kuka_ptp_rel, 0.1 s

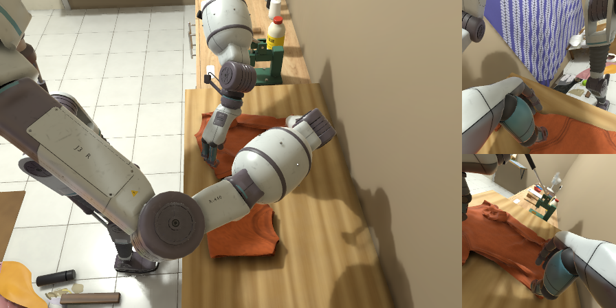R joints 60 35 -70 81 88 -57 -49, 675 -68 61, 0 0 -100, 13 99 0, 35, tips 21 30 153, 30 85 154, 5 86 154. L joints 84 29 -113 105 104 -39 -57, 436 -69 61, 0 -1 -100, 47 88 0, 40, tips 21 -28 153, 29 -88 155, 6 -88 155. Torso joints 568. Base. Camera 438 -731 922, 4 60 -80, 100 -7 0

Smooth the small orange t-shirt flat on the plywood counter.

R: PTP_REL {A1 -0.13, A2 0.02, A3 -0.09, A4 0.36, A5 -0.27, A6 0.17, A7 0.36}
R: GRIP(31.1)
R: SET_thumb({thumb_x -0.2, thumb_y 2.6, thumb_z 0.0})
R: SET_index({index_x 0.0, index_y -1.6, index_z 0.0})
R: SET_middle({middle_x 0.0, middle_y -2.6, middle_z 0.0})
L: PTP_REL {A1 -0.28, A2 -0.16, A3 0.01, A4 -0.29, A5 -0.12, A6 0.08, A7 -0.10}
L: GRIP(42.9)
L: SET_thumb({thumb_x 0.1, thumb_y 1.6, thumb_z 0.0})
L: SET_index({index_x 0.0, index_y -1.5, index_z 0.0})
L: SET_middle({middle_x 0.0, middle_y -1.7, middle_z 0.0})
